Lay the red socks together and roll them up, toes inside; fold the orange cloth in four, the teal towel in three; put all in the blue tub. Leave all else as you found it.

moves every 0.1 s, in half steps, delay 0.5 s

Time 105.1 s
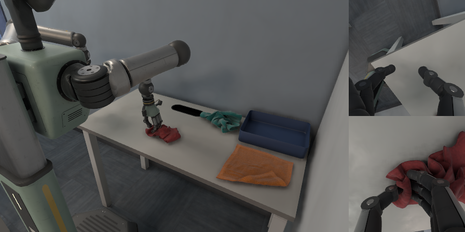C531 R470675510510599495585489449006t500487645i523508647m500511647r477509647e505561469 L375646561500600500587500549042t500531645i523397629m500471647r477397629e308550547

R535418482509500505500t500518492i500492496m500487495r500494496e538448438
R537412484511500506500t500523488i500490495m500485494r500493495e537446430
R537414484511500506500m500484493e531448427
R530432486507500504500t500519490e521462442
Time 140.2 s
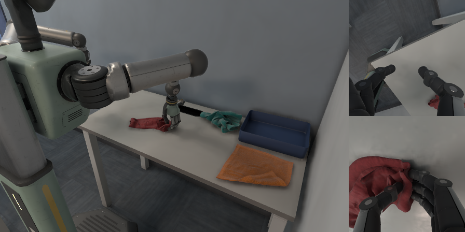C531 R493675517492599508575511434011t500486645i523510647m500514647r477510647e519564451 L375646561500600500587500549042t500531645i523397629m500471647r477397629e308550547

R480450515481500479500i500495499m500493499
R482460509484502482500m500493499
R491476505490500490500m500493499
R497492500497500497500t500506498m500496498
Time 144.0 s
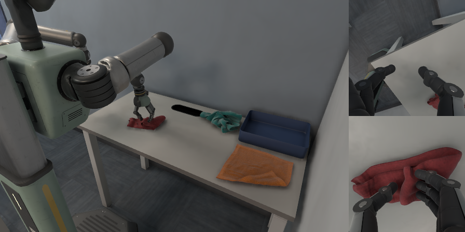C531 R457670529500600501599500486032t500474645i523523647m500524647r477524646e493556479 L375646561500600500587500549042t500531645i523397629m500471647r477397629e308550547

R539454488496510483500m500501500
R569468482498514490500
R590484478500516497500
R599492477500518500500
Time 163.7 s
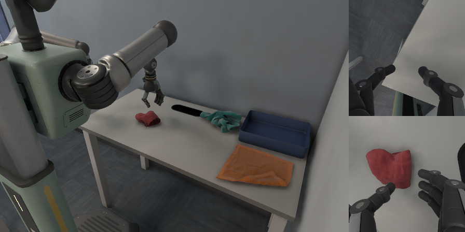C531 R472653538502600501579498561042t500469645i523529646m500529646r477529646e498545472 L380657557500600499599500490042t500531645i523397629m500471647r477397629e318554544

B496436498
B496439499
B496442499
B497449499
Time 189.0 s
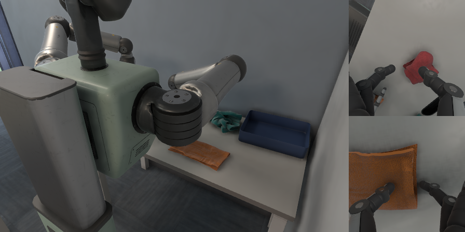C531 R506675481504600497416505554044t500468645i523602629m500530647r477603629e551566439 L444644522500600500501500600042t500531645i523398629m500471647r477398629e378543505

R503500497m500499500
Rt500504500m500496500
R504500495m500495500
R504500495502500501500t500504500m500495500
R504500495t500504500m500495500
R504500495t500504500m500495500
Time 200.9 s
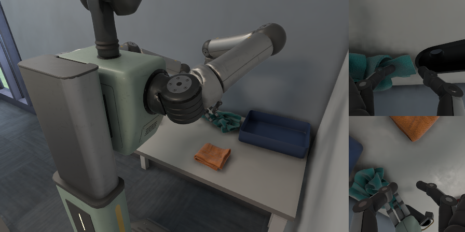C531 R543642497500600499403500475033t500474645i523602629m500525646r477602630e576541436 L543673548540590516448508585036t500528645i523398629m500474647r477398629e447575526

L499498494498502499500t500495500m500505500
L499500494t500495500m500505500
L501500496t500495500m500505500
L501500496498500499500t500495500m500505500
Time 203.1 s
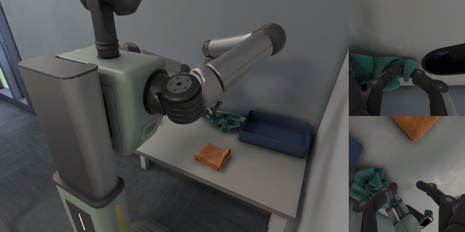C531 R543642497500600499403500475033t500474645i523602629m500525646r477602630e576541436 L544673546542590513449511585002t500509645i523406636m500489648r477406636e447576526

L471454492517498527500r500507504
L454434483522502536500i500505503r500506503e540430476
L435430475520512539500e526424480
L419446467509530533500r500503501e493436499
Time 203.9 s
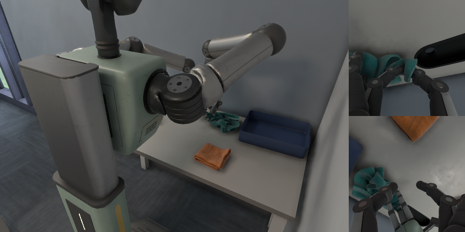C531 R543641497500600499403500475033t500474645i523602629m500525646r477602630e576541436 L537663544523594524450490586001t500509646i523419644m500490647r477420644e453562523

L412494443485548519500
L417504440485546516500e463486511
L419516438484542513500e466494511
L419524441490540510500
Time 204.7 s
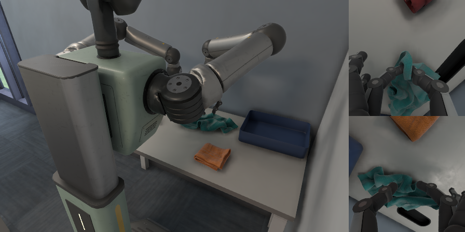C531 R543642497500600499403500475033t500474645i523602629m500525646r477602630e576541436 L499656522503600505519495598001t500509645i523423645m500490648r477422645e432548530

hold
hold
hold
hold
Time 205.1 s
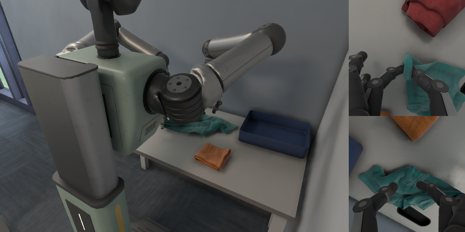C531 R542642497500600499403500475033t500474645i523602629m500525646r477602630e576541436 L484661512500600500542500591001t500509645i523423645m500490648r477422645e425550532

hold
R487506515500492500500t500496500m500503500
R474516535500484500500t500493500m500507500
R460526555499476502500t500493500
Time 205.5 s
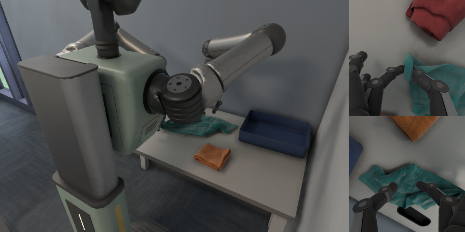C531 R543642497500600499403500475033t500474645i523602629m500525646r477602630e576541436 L483662511500600500543500590001t500509645i523423645m500490648r477422645e425550532

R451532569499472502500
R446536575500468500500e432520576
R448536576502466501500e424520574
R448536576502466501500e423532569
R449536575502468501500e420536563
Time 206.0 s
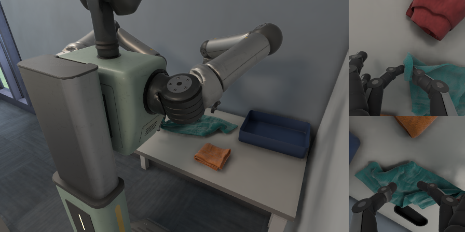C531 R539644502500600499406500467041t500470645i523602629m500529646r477602630e571543444 L483662511500600500543500590001t500509645i523423645m500490648r477422645e425550532

R446536575500468503500
R449536575500468503500
R450536570502470501500
R458536561503474500500e404564538
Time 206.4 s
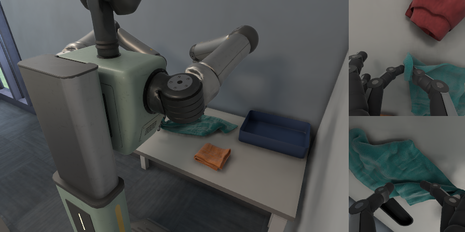C531 R528652518499600498417498445047t500467645i523602629m500532646r477602630e555548460 L483662511500600500543500590001t500509645i523423645m500490648r477422645e425550532

R471534541502482501500e424568526
R486534520502490501500e452558515
R495534509
R500534500
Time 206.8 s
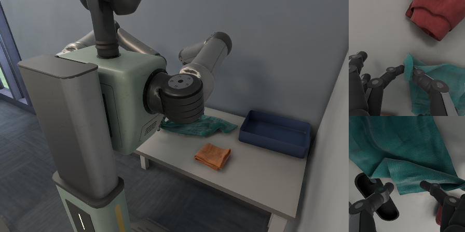C531 R515662537498600497434496425048t500467645i523602629m500532646r477602630e534557471 L483662511500600500543500590001t500509645i523423645m500490648r477422645e425550532

R501532498501500498500
R500530497
R500518497
hold
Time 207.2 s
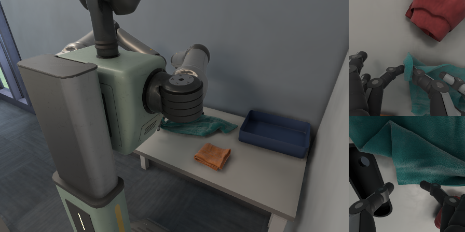C531 R510669543498600497442496419048t500467645i523602629m500532646r477602630e522569475 L483662511500600500543500590001t500509645i523423645m500490648r477422645e425550532

hold
R501500493t500502500m500499500
Rt500505500m500495500
R501500493499500502500
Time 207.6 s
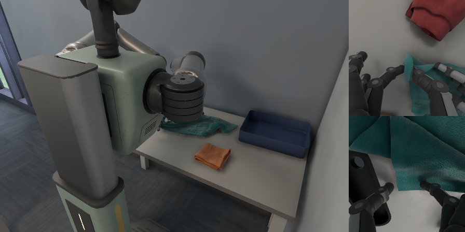C531 R510676544498600497442497418048t500467645i523602629m500532646r477602630e519574475 L483662511500600500543500590001t500509645i523423645m500490648r477422645e425550532

R499500492t500505500
Rt500505500m500496500
R498502490t500505500m500496500
R498502490499500502500t500505500m500496500
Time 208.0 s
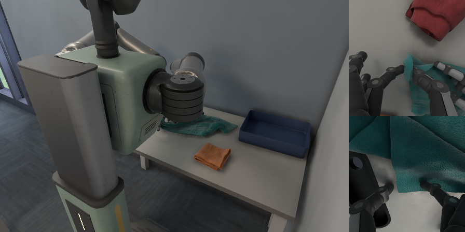C531 R510676544498600497442497418047t500467645i523602629m500532646r477602630e520574475 L483662511500600500543500590001t500509645i523423645m500490648r477422645e425550532

R498502490t500505500m500496500
R498504490t500505500m500496500
R496504489497500500500t500505500m500496500
R496504489496500502500t500505500m500496500
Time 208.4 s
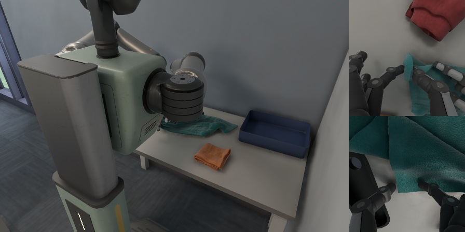C531 R510676543498600497442496418038t500472645i523602629m500528646r477602630e520574475 L483662511500600500543500590001t500509645i523423645m500490648r477422645e425550532

R496504489t500505500m500496500
Rt500505500m500496500
R498506490499500502500m500496500
R496506489t500504500m500496500
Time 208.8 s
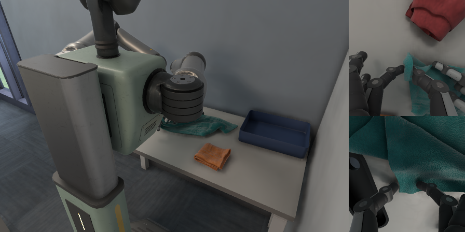C531 R509676542497600496442495418030t500476645i523602629m500524646r477602630e520574475 L483662511500600500543500590001t500509645i523423645m500490648r477422645e425550532

R496506489497500503500t500504500m500496500
Rt500504500m500496500
R498506490t500504500m500496500
Rt500504500m500496500
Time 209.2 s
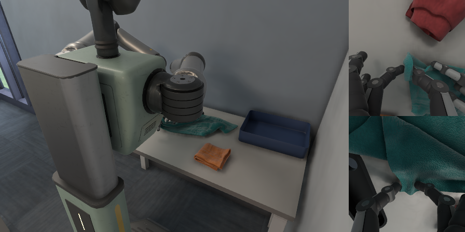C531 R509676542497600495442494418022t500481645i523602629m500520646r477602630e520574475 L483662511500600500543500590001t500509645i523423645m500490648r477422645e425550532

Rm500496500
Rt500504500m500496500
Rm500496500
Rt500504500m500495500
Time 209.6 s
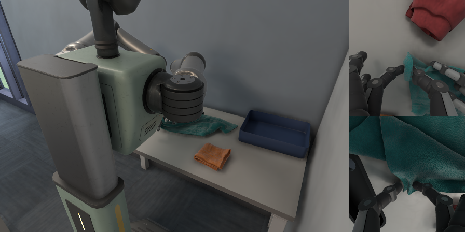C531 R508676541496600495442493419014t500484644i523602629m500516646r477602630e520574475 L483662511500600500543500590001t500509645i523423645m500490648r477422645e425550532

Rm500500501
Rt500504500
R501502496t500504500
R499500494t500504500
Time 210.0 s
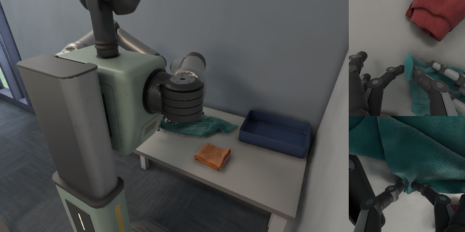C531 R508676541496600494442493419010t500487644i523602629m500515646r477602630e520574475 L483662511500600500543500590001t500509645i523423645m500490648r477422645e425550532

R499496494t500505500
R504490493t500505500 L501496498
R513474485503500497500t500505500m500499499 L508484506504502498500
R525456476505498497500t500506500m500499499 L517468517505502497500
R539432465509498495500t500504498i500500501m500491497 L527450524505502497500
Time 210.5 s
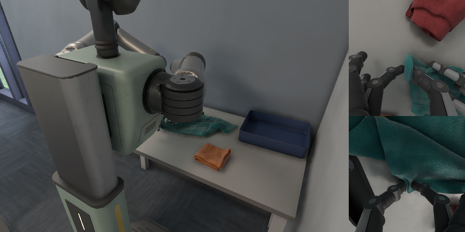C531 R508676541495600494442493419006t500491645i523602629m500515647r477602630e520574475 L483662511500600500543500590001t500509645i523423645m500490648r477422645e425550532

R543424457509496495500t500510495i500498502m500481493r500498502 L530444527507504498500
R527446470505498497500t500515491i500494505m500472487r500494505 L522460518
Rt500516491i500494505m500472487r500492507
R498498499500500500500i500494505r500493506 L499500502501500498500
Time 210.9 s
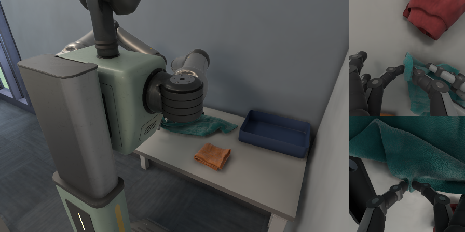C531 R511671539497600496443495418005t500494646i523602629m500517648r477602630e529568474 L485659514501600502544498590001t500509645i523423645m500490648r477422645e424548532

Ri500494505r500493505
Ri500493505
Ri500493504r500496503
Ri500493504r500495503
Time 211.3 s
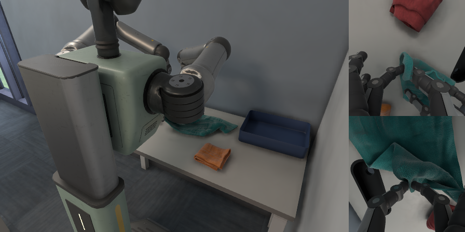C531 R517660533500600501444500417002t500494645i523598632m500514647r477597634e542558468 L489651517502600504546495589001t500509645i523423645m500490648r477422645e425543530

R501500496i500493504
R502500494i500493504r500498501 L500498497
Ri500493504r500498501
Ri500493503r500497502
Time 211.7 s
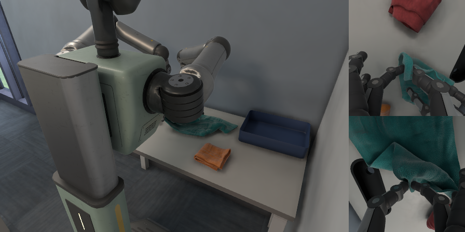C531 R517660534500600501444501417002t500494645i523591638m500514647r477591639e542558468 L489651518503600505545494589001t500509645i523423645m500490648r477422645e424543531

hold
hold
Ri500499501r500499500
Rr500501499
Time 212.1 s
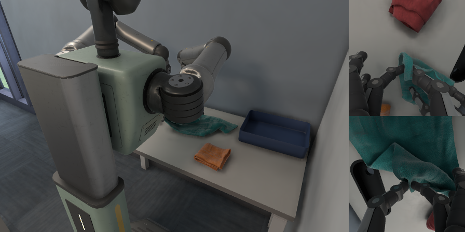C531 R517660533500600501444500417002t500494645i523582643m500514647r477586642e543558468 L489651518503600505545494589001t500509645i523423645m500490648r477422645e425543531

R515472484503498497500r500501499 L511480509503500500500e505484494
R535436467508496494500r500498501 L525452523505502497500e506468487
R548412454511496493500 L536434532509504495500
R552408449511496493500r500497501e565432440 L537430533509504495500
R552410452511496493500r500498501e554432438 L538430536509504495500
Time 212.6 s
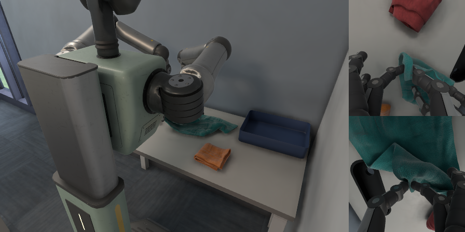C531 R517660533500600501444500417002t500494645i523578645m500514647r477583643e543558468 L489651518503600505545494589001t500509645i523423645m500490648r477422645e425543531

R550412455511496493500r500498501 L535432536509504495500
R547410458512496492500r500497501 L534430538511504496500
R548408464510498490500r500498501 L534428538511504496500
R544404481513498490500r500498500 L535418539514504493500
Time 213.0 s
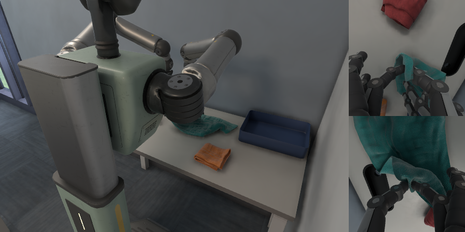C531 R525647527504600507446507416002t500494645i523578645m500514647r477582644e556545458 L495641524506599509547489588001t500509645i523423645m500490647r477422645e425536528

R539402503516498490500r500499500 L530410543516502490500
R531402523517500488500 L524406543519500490500e496458476
R527404533516500487500 L520406542519500490500e495458475
R528402538517500488500e473452486 L519404544520500488500e493462476
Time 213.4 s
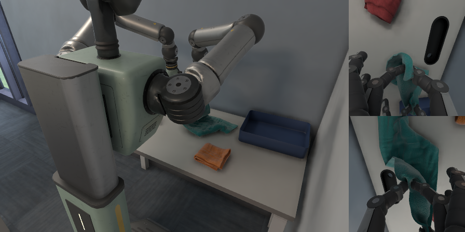C531 R536628518509598516449518416002t500494645i523578645m500513647r477579645e566532443 L502626532509598516549481585001t500509645i523423645m500490647r477422645e426528524

R528404538517500488500e466446482 L519406544520498488500e493468476
R528404538519500487500e467454486 L520404545520498488500e499470476
R528402538520500485500e472466490 L520402545520500488500e499472476
R529404537519502487500e477472494 L520404545520500488500e501474477
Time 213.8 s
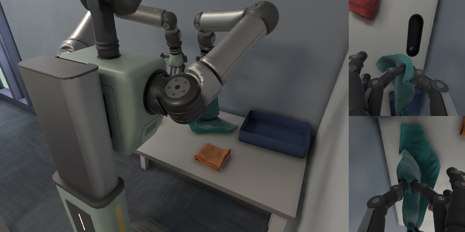C531 R545604522517594530452534419002t500494645i523578645m500513647r477577645e566523435 L510604543517594529548466581001t500509645i523423645m500490647r477422645e425519519

R530404540520502488500e477476497 L521404543520500488500
R525420533516500490500 L516420537516500490500
R519440524512500492500 L511440527514498493500
R511462515508500494500 L506462518
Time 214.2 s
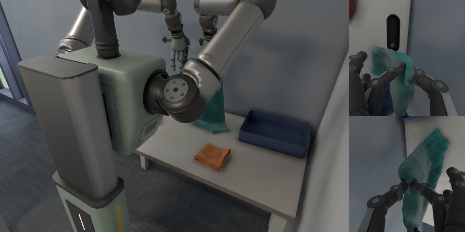C531 R550586530523588541455547424002t500494646i523578645m500513647r477577645e560512431 L514586551524588540545453576001t500509645i523423645m500490647r477422645e424512513

L501486508504500498500
hold
R500500500 L496502499
hold
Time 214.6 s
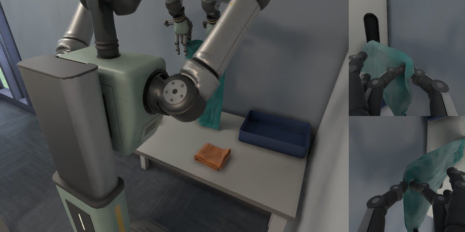C531 R556566539530580552459560431002t500493646i523578645m500513647r477577645e556508430 L519565561531580552541440569001t500508645i523423645m500490647r477422645e424508509

hold
hold
hold
hold
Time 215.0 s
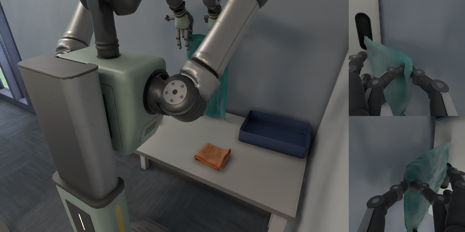C531 R557564540531579553460562432002t500493646i523578645m500513647r477577645e555508430 L520564562532579553540438568001t500508645i523423645m500490647r477422645e424507509

hold
hold
hold
hold
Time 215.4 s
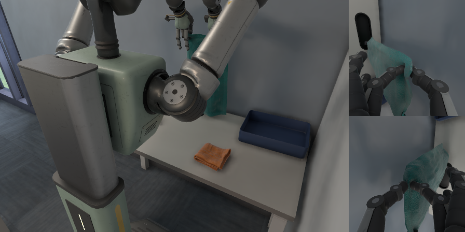C531 R557563540531579553460562432001t500493646i523578645m500513647r477577645e555508430 L520563562532579553540438567001t500508645i523423645m500490647r477422645e424507509

hold
hold
hold
hold
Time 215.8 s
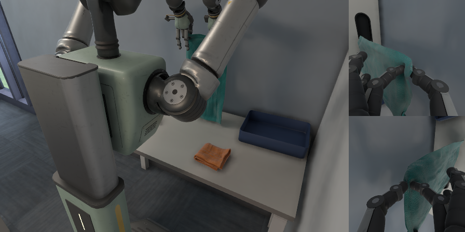C531 R557563540531579553460562432002t500493646i523578645m500513647r477577645e555508430 L520563562532579553540438567001t500508645i523423645m500490647r477422645e424507509

hold
hold
hold
hold
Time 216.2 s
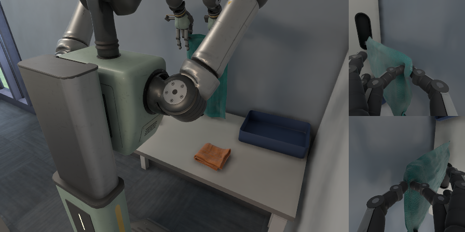C531 R557563540531579553460562432001t500493646i523578645m500513647r477577645e555508430 L520563562532579553540438567001t500508645i523423645m500490647r477422645e424507509

hold
hold
hold
hold
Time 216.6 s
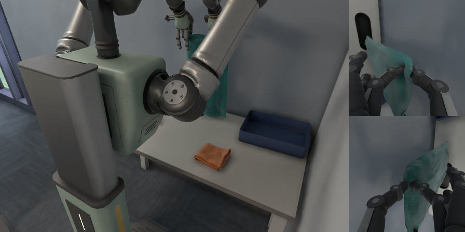C531 R557563540531579553460562432001t500493646i523578645m500513647r477577645e555508430 L520563562532579553540438567001t500508645i523423645m500490647r477422645e424507509

hold
hold
hold
hold
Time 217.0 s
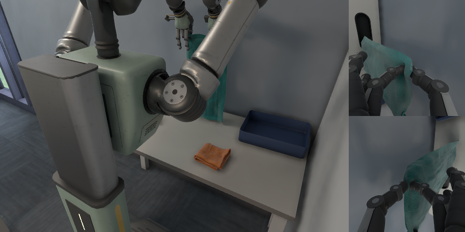C531 R557563540531579553460562432001t500493646i523578645m500513647r477577645e555508430 L520563562532579553540438567001t500508645i523423645m500490647r477422645e424507509

hold
hold
hold
hold
